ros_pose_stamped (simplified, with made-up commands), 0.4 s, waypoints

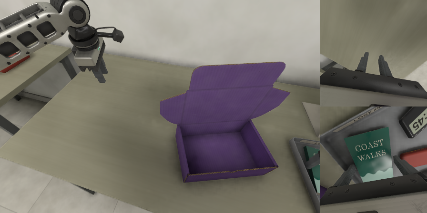R 262 -540 31, -4 -8 -100, -38 -92 9, 110. L 523 195 201, 17 0 -99, -99 0 -17, 30. Base. Head 0 50. Camera 117 0 516, 65 0 -76, 0 -100 0
right_pose: {position: {x: 0.2618, y: -0.5400, z: 0.0310}, orientation: {x: 0.980, y: -0.192, z: -0.010, w: 0.043}}
right_gripper: {position: 0.1100}
left_pose: {position: {x: 0.5234, y: 0.1948, z: 0.2010}, orientation: {x: -0.704, y: 0.705, z: -0.060, w: 0.061}}
left_gripper: {position: 0.0296}
base: {forward: 0.0000, left: 0.0000, turn_left: 0.000}
head: {pan: 0.001, tilt: 0.869}

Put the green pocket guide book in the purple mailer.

right_pose: {position: {x: 0.2598, y: -0.5460, z: 0.0190}, orientation: {x: 0.981, y: -0.192, z: 0.001, w: 0.002}}
left_pose: {position: {x: 0.5242, y: 0.1940, z: 0.2000}, orientation: {x: -0.704, y: 0.705, z: -0.060, w: 0.061}}
base: {forward: -0.0007, left: 0.0001, turn_left: 0.000}
